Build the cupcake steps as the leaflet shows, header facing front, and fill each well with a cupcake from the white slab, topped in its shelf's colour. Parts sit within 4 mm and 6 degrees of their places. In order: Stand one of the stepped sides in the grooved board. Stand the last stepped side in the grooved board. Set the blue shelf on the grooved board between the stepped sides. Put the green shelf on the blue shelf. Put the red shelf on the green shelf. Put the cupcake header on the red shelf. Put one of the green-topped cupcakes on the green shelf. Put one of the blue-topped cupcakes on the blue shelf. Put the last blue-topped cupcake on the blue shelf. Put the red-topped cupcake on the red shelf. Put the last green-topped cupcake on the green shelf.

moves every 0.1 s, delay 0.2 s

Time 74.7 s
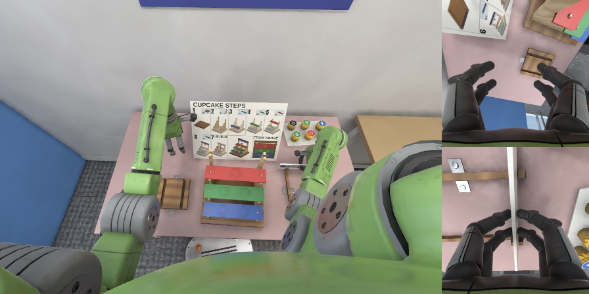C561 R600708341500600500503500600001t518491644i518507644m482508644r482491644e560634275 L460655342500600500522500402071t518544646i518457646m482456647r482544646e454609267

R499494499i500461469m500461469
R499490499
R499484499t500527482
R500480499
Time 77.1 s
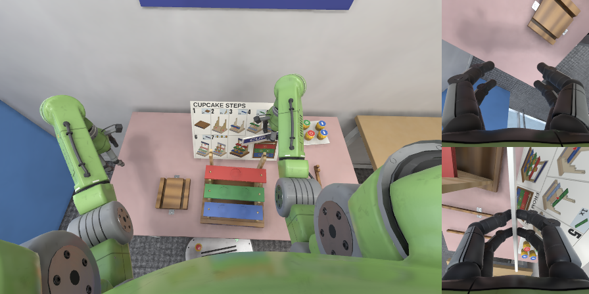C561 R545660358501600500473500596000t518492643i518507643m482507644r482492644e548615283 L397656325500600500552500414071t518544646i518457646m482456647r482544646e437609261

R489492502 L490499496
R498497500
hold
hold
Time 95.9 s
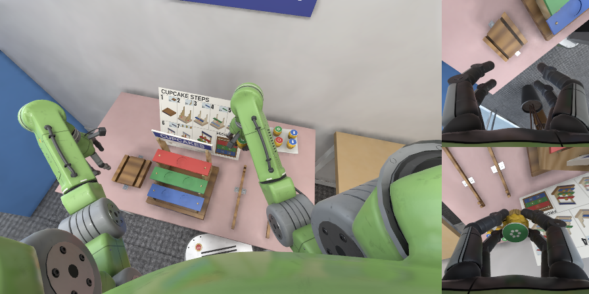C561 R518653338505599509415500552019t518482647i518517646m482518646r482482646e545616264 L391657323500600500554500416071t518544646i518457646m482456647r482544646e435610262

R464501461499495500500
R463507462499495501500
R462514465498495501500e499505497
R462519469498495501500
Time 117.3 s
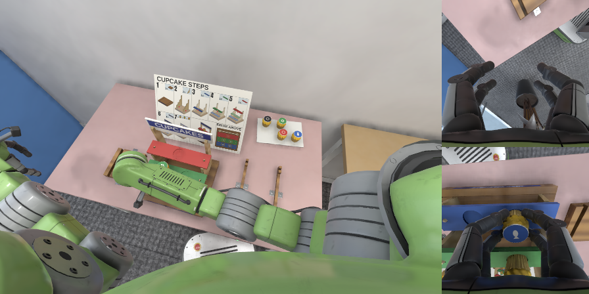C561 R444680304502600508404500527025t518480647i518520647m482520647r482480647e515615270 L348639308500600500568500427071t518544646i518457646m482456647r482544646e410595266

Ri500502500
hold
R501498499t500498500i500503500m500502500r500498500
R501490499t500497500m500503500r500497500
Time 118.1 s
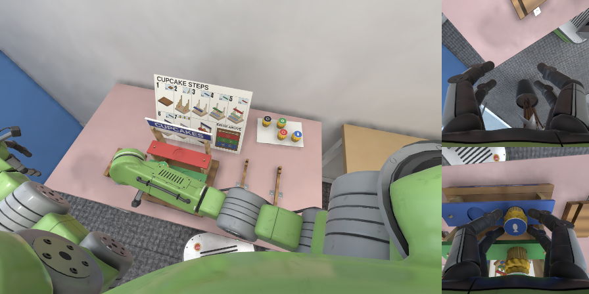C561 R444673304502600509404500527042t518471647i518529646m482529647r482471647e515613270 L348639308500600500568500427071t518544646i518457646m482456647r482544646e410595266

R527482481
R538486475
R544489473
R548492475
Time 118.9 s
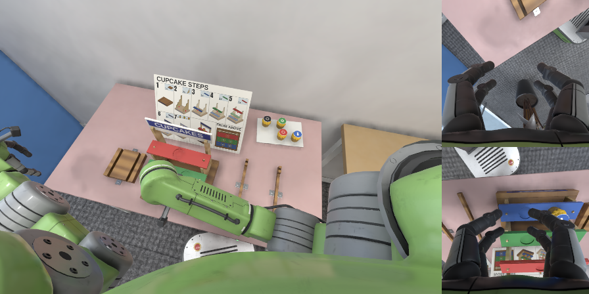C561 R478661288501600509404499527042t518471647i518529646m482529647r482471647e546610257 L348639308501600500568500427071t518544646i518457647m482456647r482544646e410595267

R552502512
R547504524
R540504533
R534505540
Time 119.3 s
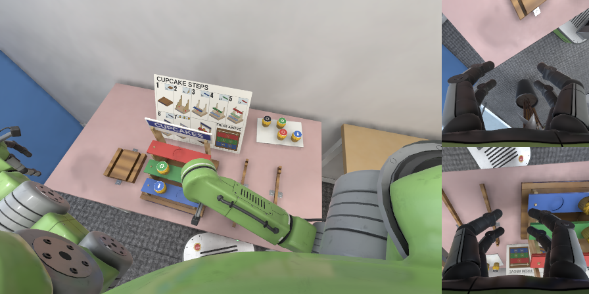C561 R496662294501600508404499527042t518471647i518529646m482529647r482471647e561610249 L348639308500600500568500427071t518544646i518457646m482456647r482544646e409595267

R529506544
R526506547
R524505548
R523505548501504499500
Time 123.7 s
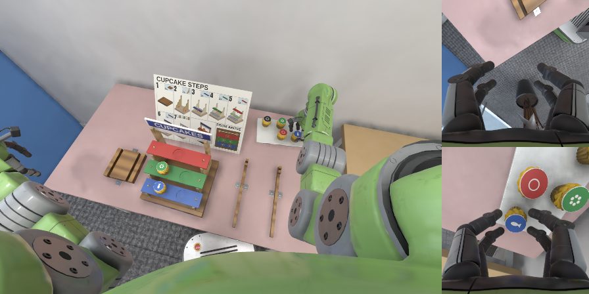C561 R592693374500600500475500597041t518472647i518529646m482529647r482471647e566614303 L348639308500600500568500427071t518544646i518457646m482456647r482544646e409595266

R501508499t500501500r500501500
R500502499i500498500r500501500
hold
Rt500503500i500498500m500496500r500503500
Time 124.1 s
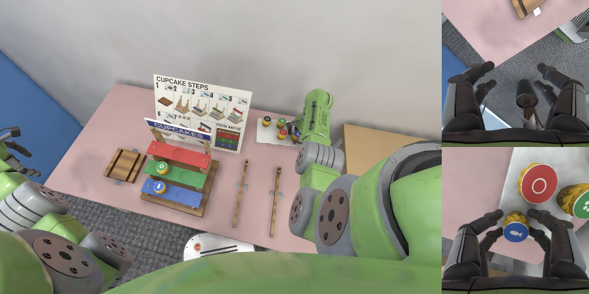C561 R592697374501600500475500597037t518474647i518527646m482526647r482473647e566615304 L348639308500600500568500427071t518544646i518457646m482456647r482544646e409595266

Rt500506500i500496500m500494500r500505500
Ri500496500m500494500r500505500
Rt500505500i500496500m500495500r500505500
Ri500496500r500504500
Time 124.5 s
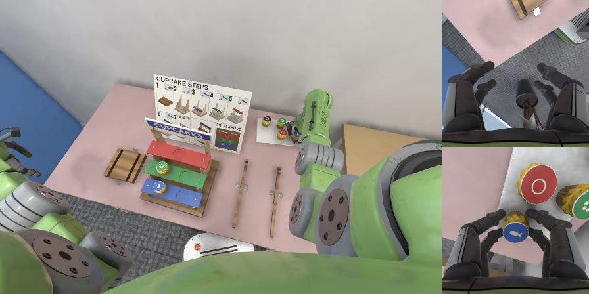C561 R592697374501600500475500597028t518479647i518524646m482521647r482477647e566615303 L348639308500600500568500427071t518544646i518457646m482456647r482544646e409595266

Rt500502499i500499500m500497499r500502499
Rt500502499i500499500m500497499r500502499
R501497499i500499500m500497499
R501493499
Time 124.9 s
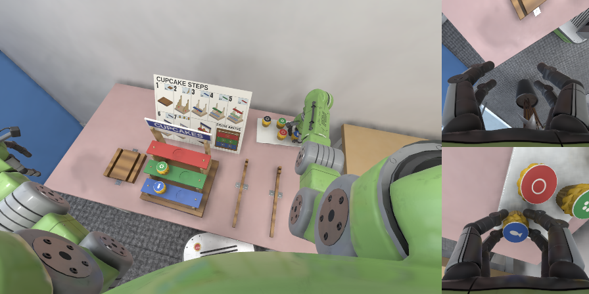C561 R592697374501600500475500597023t518482646i518521646m482519647r482480646e566615303 L348639308500600500568500427071t518544646i518457646m482456647r482544646e409595266

R500489499
R500485499
R500482499
R500482499
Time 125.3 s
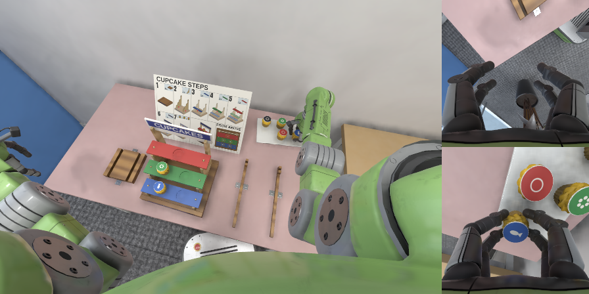C561 R592693374501600501475500597021t518482646i518520646m482518647r482480646e566614302 L348639308500600500568500427071t518544646i518457646m482456647r482544646e409595266

R500489499
hold
hold
hold
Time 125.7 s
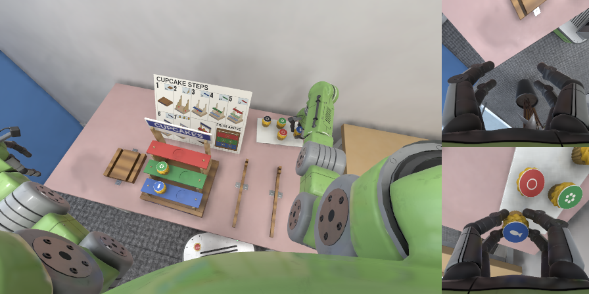C561 R592688374501600501475500597021t518482646i518520646m482518646r482480646e566613302 L348639308500600500568500427071t518544646i518457646m482456647r482544646e409595266

hold
R498490501500498501500
R493480503500496501500
R482472506500494500500
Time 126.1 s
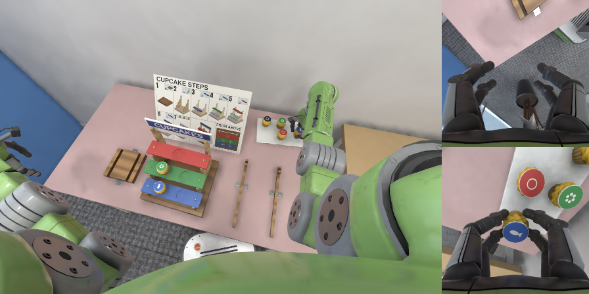C561 R592686375500600500474500597021t518482646i518520646m482518646r482480646e566612302 L348639308500600500568500427071t518544646i518457646m482456647r482544646e409595266

R471468507500492500500
R461469506500491500500
R456473502499490500500
R453475496499489500500
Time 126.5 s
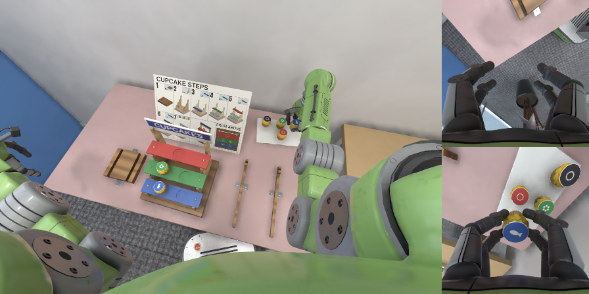C561 R580674377501600501464499593021t518483646i518520646m482518646r482480646e560608302 L348639308500600500568500427071t518544646i518457646m482456647r482544646e409595266

R453478491500489501500
R453481486500489501500
R453483482499489501500
R455485478499488501500
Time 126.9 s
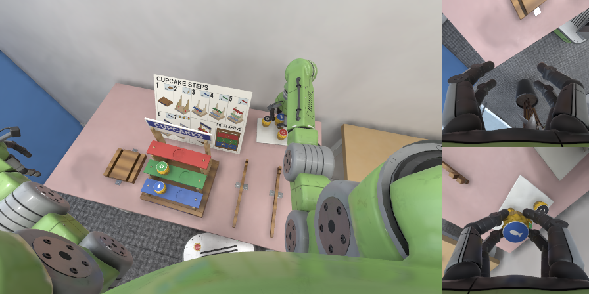C561 R557663373501600501447499585021t518483646i518520646m482518646r482480646e552606296 L348639308500600500568500427071t518544646i518457647m482456647r482544646e410595266

R456487474499488501500e486501479
R457488470499488501500e488503477
R459490467499488500500e490505476
R462492463499488500500
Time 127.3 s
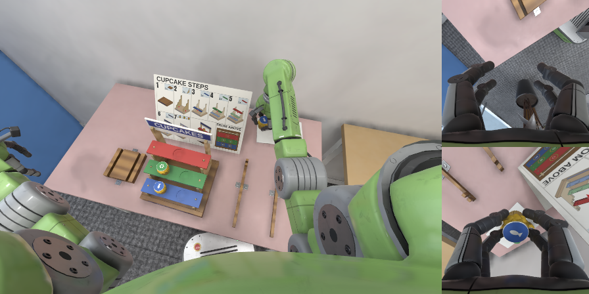C561 R540658363501600501434499575021t518483646i518520646m482517646r482481646e546606286 L348639308500600500568500427071t518544646i518457646m482456647r482544646e410595266

R465494460499488501500
R468496458499488501500
R470499457498488501500
R472500455498488501500
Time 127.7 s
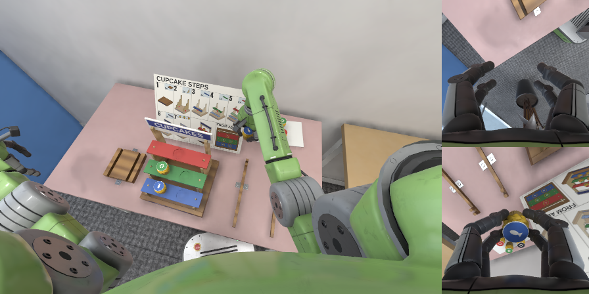C561 R524655347501600502422499562021t518483646i518520646m482517646r482481646e544607272 L348639308500600500568500427071t518544646i518457646m482456647r482544646e410595266

R473502454499488501500
R475505452499489500500
R476507452499489500500
R476509452499489501500
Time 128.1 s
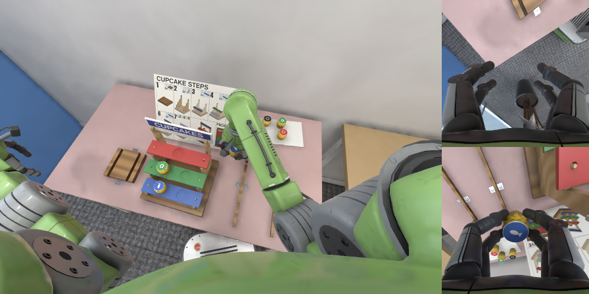C561 R512655327501600502412500547021t518483646i518520646m482517646r482481646e547609259 L348639308500600500568500427071t518544646i518457646m482456647r482544646e410595266

R476510453498490501500
R474512455498490501500
R472514457499491501500
R468515460499494500500
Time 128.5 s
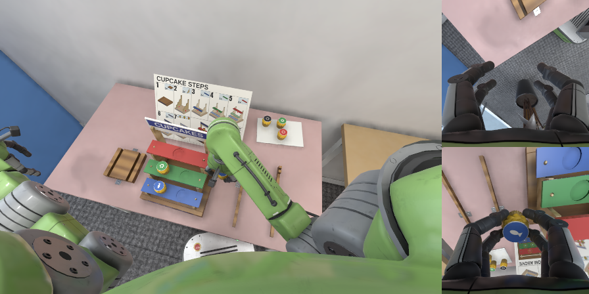C561 R500659307500600501405500533021t518483646i518520646m482517646r482481646e553609252 L348639308500600500568500427071t518544646i518457646m482456647r482544646e410595267

R463515465499497500500
R457514473499499501500
R453513481
R451512491
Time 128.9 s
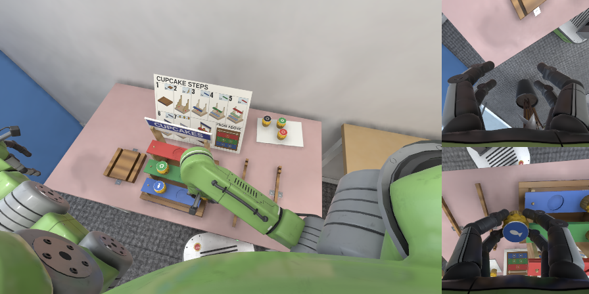C561 R484666292501600501404501527021t518483646i518520646m482517646r482481646e551611255 L348639308500600500568500427071t518544646i518457646m482456647r482544646e409595267

R453511501
R464512511
R478513517
R492513518
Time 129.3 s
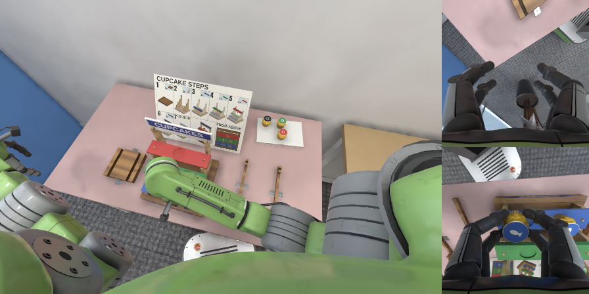C561 R464672293502600500404501527021t518483646i518520646m482517646r482481646e536612262 L348639308500600500568500427071t518544646i518457647m482456647r482544646e410595266

R501511515
R503507509
Re500525500
hold
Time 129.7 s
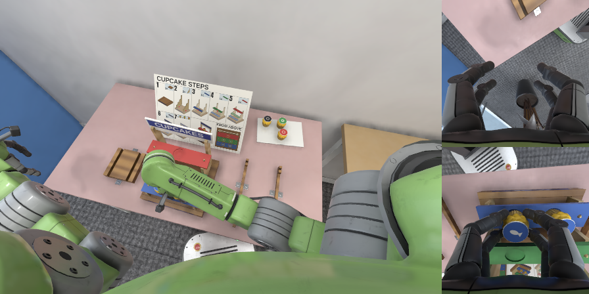C561 R463676298501600500404501527021t518483646i518520646m482517646r482481646e532614264 L348639308500600500568500427071t518544646i518457646m482456647r482544646e410595266

hold
Re500523500
Re500523500
hold
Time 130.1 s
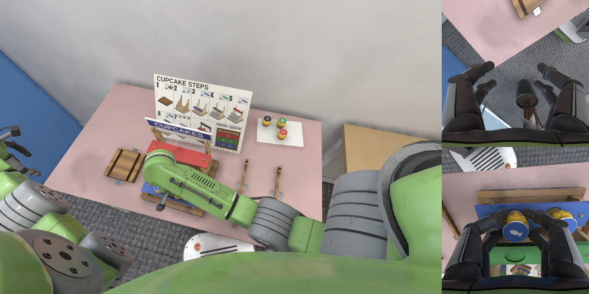C561 R463676299500600500404500527021t518483646i518520646m482517646r482481646e533614264 L348639308500600500568500427071t518544646i518457646m482456647r482544646e410595266

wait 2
R503503499
R504507499500499500500
R503508499
R502506499
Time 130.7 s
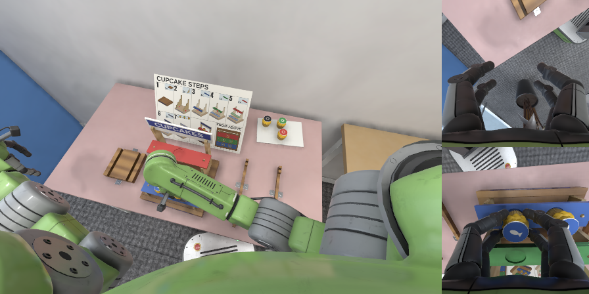C561 R464678299500600500404500526021t518483646i518520646m482517646r482481646e533615264 L348639308500600500568500427071t518544646i518457646m482456647r482544646e410595266

hold
hold
hold
hold
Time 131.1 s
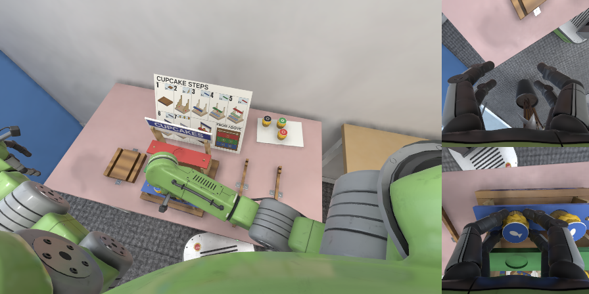C561 R464679298500600500403500526021t518483646i518520646m482517646r482481646e533616264 L348639308500600500568500427071t518544646i518457646m482456647r482544646e410595266

hold
R502500499
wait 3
Rt500499500i500501500
Rt500496500i500503500m500503500r500497500
Rt500492500i500505500m500508500r500494500
Rt500492500i500506500m500509500r500493500
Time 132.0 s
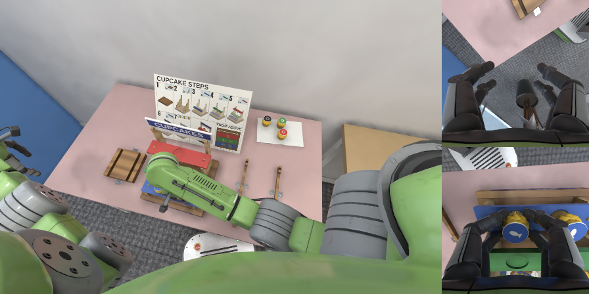C561 R464679298500600500403500526022t518482646i518520646m482517646r482481646e533616264 L348639308500600500568500427071t518544646i518457646m482456647r482544646e410595266

hold
hold
R501494500t500497500i500504500m500504500r500496500
R501485500
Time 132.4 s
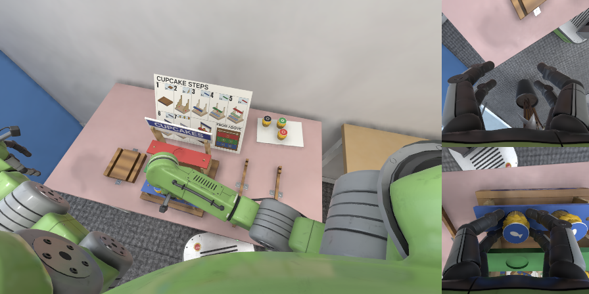C561 R464679298500600500403500526037t518473646i518526646m482526646r482474646e533616264 L348639308500600500568500427071t518544646i518457647m482456647r482544646e410595266

R501477499
R503471499e499493500
R511468498500501500500e505498498
R525468498
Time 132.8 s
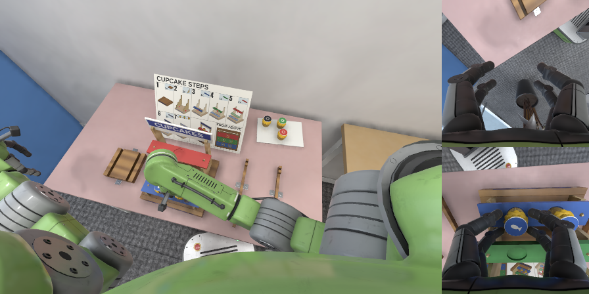C561 R464672298500600501403500526042t518471646i518530646m482529646r482471646e534613264 L348639308500600500568500427071t518544646i518457646m482456647r482544646e410595266

R538470499500501499500
R547473500500502499500
R551478504
R552482509499502499500
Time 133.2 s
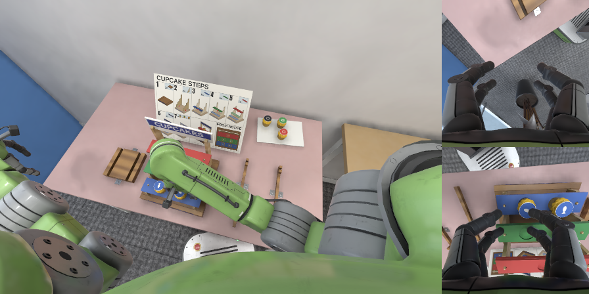C561 R476658298499600501404499528043t518471646i518530646m482529646r482470646e545609259 L348638308500600500568500427071t518544646i518457646m482456647r482544646e410595266

R551488516499502499500
R549494523500502499500
R544500531500502498500
R537505539500502498500
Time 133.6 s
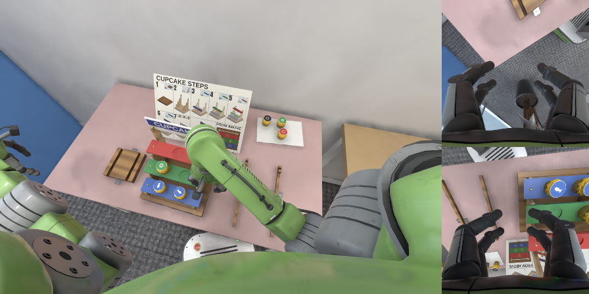C561 R498651304499600500405498530043t518471646i518530646m482529646r482470646e553609252 L348638308500600500568500427071t518544646i518457646m482456647r482544646e409595267

R531509544500502499500
R527511547501503499500
R524511549501503499500
R523510550
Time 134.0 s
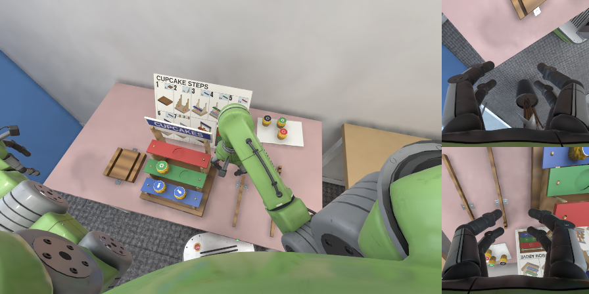C561 R514654324500600500406500534043t518471646i518530646m482529646r482470646e548612258 L348638308500600500568500427071t518544646i518457646m482456647r482544646e410595267

R525507549501502500500
R528504546
R534500543502502499500
R540497538502503499500
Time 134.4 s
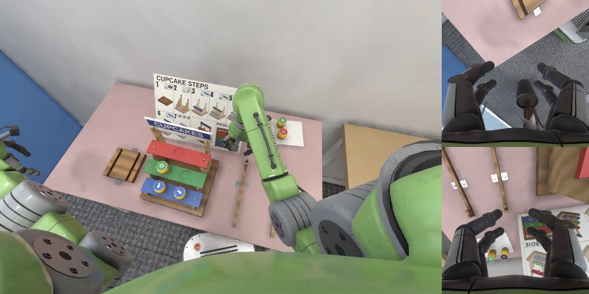C561 R524658346499600499407500536043t518471646i518530646m482529646r482470646e544613274 L348638308500600500568500427071t518544646i518457646m482456647r482544646e410595266

R545495532
R548494526501502500500
R551495522501502500500
R553497518501502500500
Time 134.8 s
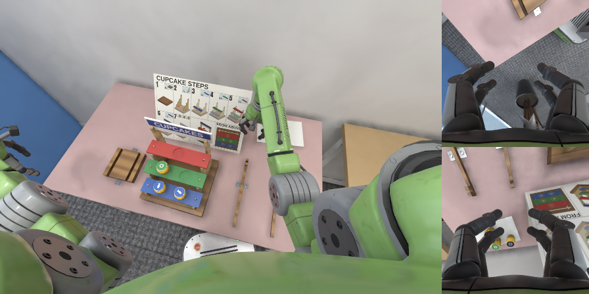C561 R539656359500600499408500539043t518471646i518530646m482529646r482470646e547612286 L348638308500600500568500427071t518544646i518457646m482456647r482544646e410595266

R553503516501502499500
R552512515501502499500
R547522515
R538533515
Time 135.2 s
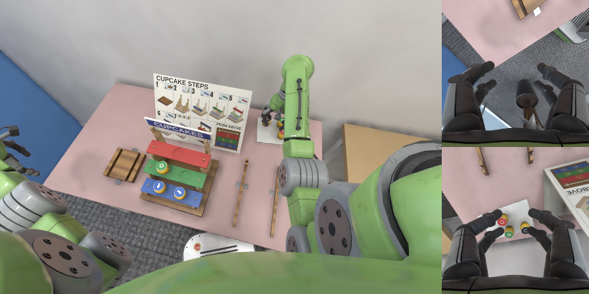C561 R564658368499600500409500542043t518471646i518530646m482529646r482470646e554611294 L348638308500600500568500427071t518544646i518457646m482456647r482544646e409595266

R527542515
R516547514
R507542510
R502532505
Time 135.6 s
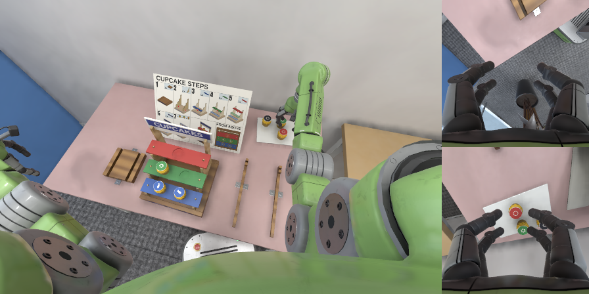C561 R575672374499600499410500543043t518471646i518530646m482529646r482470646e559616300 L348638308500600500568500427071t518544646i518457646m482456647r482544646e409595266

R500520501
R500508499
hold
hold
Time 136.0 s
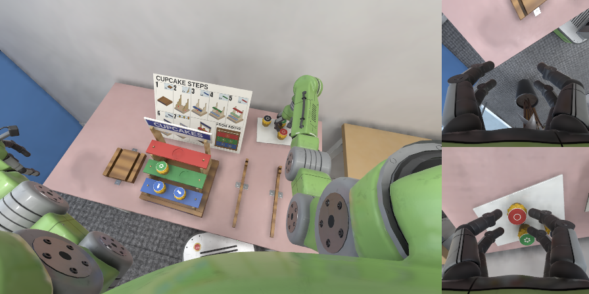C561 R576684377500600500409500543043t518471646i518530646m482529646r482470646e559619301 L348638308500600500568500427071t518544646i518457646m482456647r482544646e409595266

hold
hold
R499507499e499496501
R498514499500501500500e499497502
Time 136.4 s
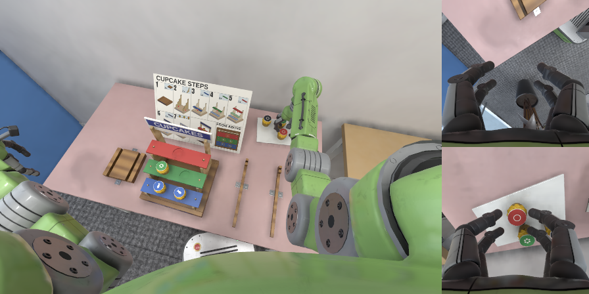C561 R576685377500600500409500543043t518471646i518530646m482529646r482470646e559619301 L348638308500600500568500427071t518544646i518457646m482456647r482544646e409595266

R498517499
R500518499t500502500i500497500m500498500r500502500
R501516500t500500501i500498500r500501500
R501514499
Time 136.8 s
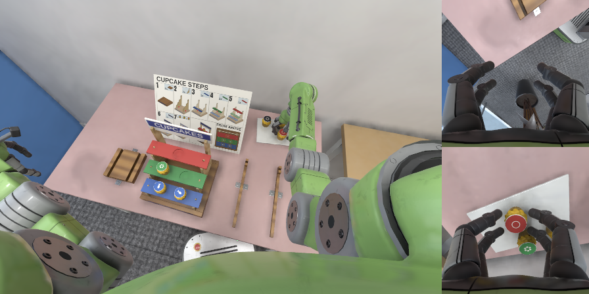C561 R576693377500600500410500543042t518471646i518529646m482529646r482471646e559620302 L348639308500600500568500427071t518544646i518457647m482456647r482544646e410595266

R500508499t500502500i500498500m500498500r500503500
Rt500502499r500501500
Rt500502499
Rt500501500i500499500m500499500r500501500
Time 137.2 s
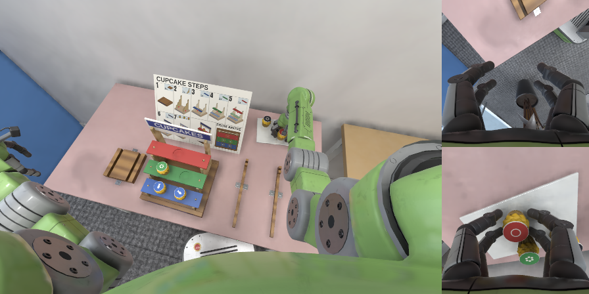C561 R576697377500600500410500543038t518473646i518527646m482527646r482473646e559621302 L348639308500600500568500427071t518544646i518457646m482456647r482544646e409595266

hold
Rt500504500i500496500m500496500r500504500
Rt500504500i500496500m500496500
Rt500504500i500496500m500496500r500504500
Rt500504500i500496500m500496500r500504500
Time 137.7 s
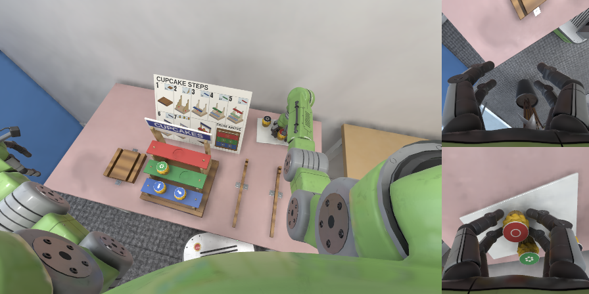C561 R576697377500600500410500543031t518477646i518524646m482524646r482476646e559621302 L348639308500600500568500427071t518544646i518457646m482456647r482544646e409595266

Rt500504500i500496500m500496500
Rr500504500
Rt500501500m500499500r500501500
R501497499m500499500r500501500
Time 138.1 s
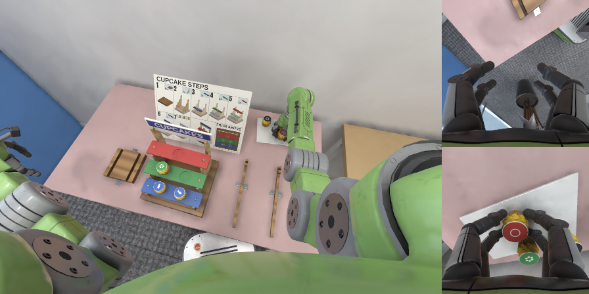C561 R576697377500600500410500543023t518481646i518520646m482520646r482479646e559621302 L348639308500600500568500427071t518544646i518457646m482456647r482544646e409595266

R501494499i500499500m500498500
R501489499
R500485499
R500482499i500499500r500501500
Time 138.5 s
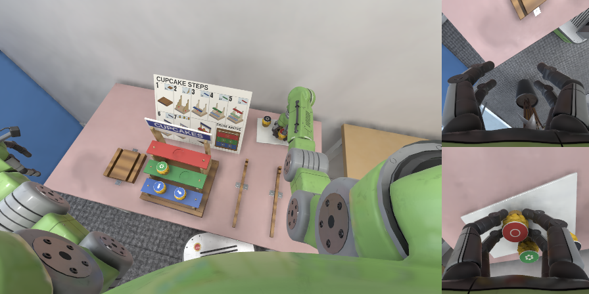C561 R576695377500600500410500543022t518481646i518519646m482519647r482480646e559620302 L348639308500600500568500427071t518544646i518457646m482456647r482544646e409595266

R500483499t500501500
R501489500
R500496499
Ri500499500r500501500
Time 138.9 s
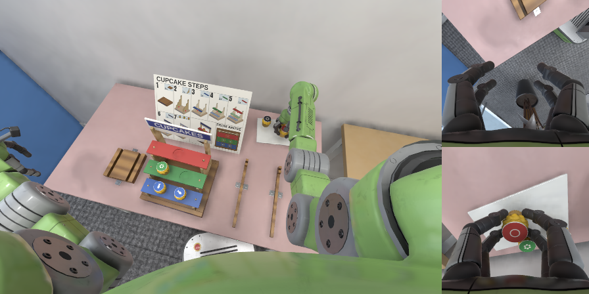C561 R576688377500600501410500543021t518481646i518519647m482518647r482480646e559619301 L348639308500600500568500427071t518544646i518457646m482456647r482544646e410595266

hold
R500498499
R496492496t500501500
R490485492500499500500r500501500
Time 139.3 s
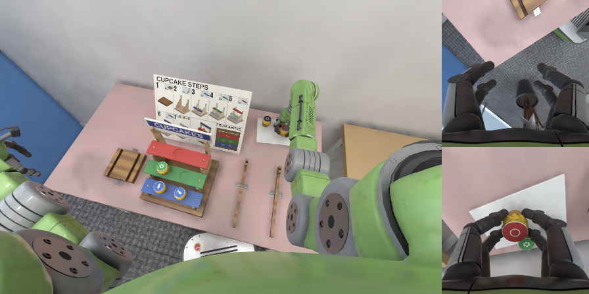C561 R575688377500600500410500543021t518481646i518518647m482518647r482480646e559619301 L348639308500600500568500427071t518544646i518457647m482456647r482544646e409595266

R478481486i500498500m500498500
R466481480500499500500
R458482476t500501500r500502500e484505476
R456484474499498501500e484505476
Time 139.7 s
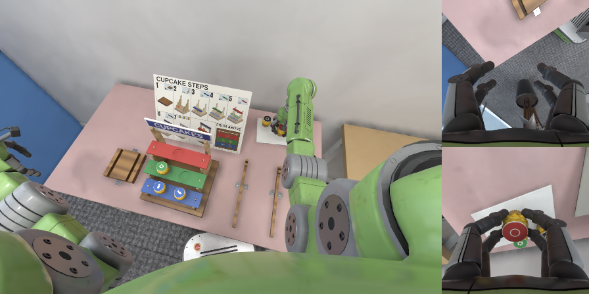C561 R566680371501600501409500542019t518482646i518518647m482518647r482480647e554619294 L348639308500600500568500427071t518544646i518457646m482456647r482544646e409595266

R456487474499498501500
R455490475499498501500t500501500
R455491475
R455492473499498501500
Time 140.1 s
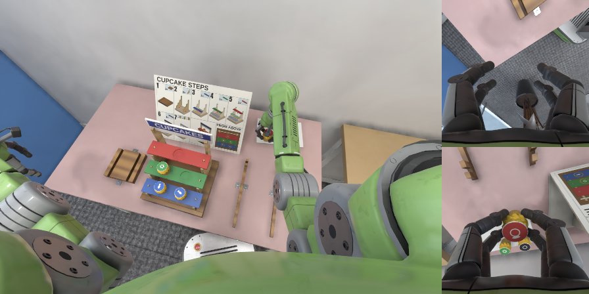C561 R544674359501600501408500540018t518483647i518517647m482518647r482481647e548621283 L348640308500600500568500427071t518544646i518457647m482456647r482544646e410596266

R456493471t500501500
R458493469499498501500
R461493466
R464492462499498501500i500498499m500498499
